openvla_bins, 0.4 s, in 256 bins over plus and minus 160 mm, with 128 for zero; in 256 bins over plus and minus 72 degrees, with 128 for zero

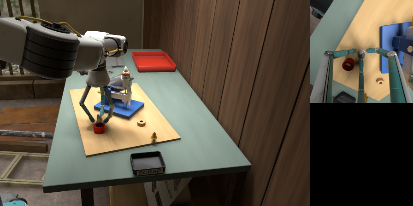R -212 58 1024, -6 89 46, 89 -17 43, 39, tips 0 -26 200, 22 13 199, -23 13 200. Camera 562, 5 -89 -46

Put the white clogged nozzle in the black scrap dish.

129 111 120 128 128 128 48 128 132 128 126 127 128 131 127 128
